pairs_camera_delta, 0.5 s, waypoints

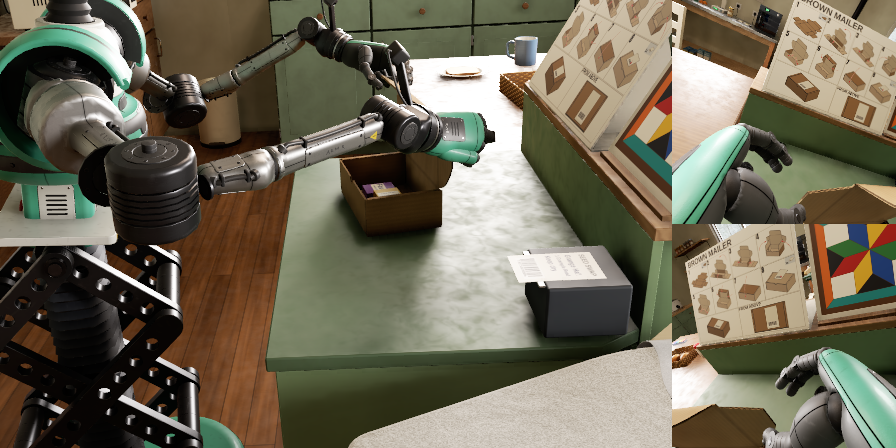R 180 -132 1169, 4 12 99, 100 -8 -3, 44, tips 15 18 124, 24 76 125, 6 76 125, -10 40 66, -21 40 59. L 113 -286 1518, 32 78 -54, -94 19 -28, 43, tips 15 -17 124, 23 -76 125, 6 -76 125, -10 -40 66, -22 -39 59. Base. Camera 567, -5 -91 -42

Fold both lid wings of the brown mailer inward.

R: position x=+5 y=+1 z=+1 rotation rx=+1.5 ry=-1.7 rz=+1.0 grip=+1 thumb thumb_x=+0 thumb_y=+1 thumb_z=+0 index index_x=+0 index_y=+0 index_z=+0 middle middle_x=+0 middle_y=+0 middle_z=+0 ring ring_x=-1 ring_y=+1 ring_z=+0 little little_x=+0 little_y=+0 little_z=+0 | L: position x=+0 y=+0 z=+0 grip=+1 thumb thumb_x=+0 thumb_y=+0 thumb_z=+0 index index_x=+0 index_y=+0 index_z=+0 middle middle_x=+1 middle_y=+0 middle_z=+0 ring ring_x=+0 ring_y=-1 ring_z=-1 little little_x=+0 little_y=+0 little_z=+0 | base forward=+0 left=+0 turn_left=+0.0
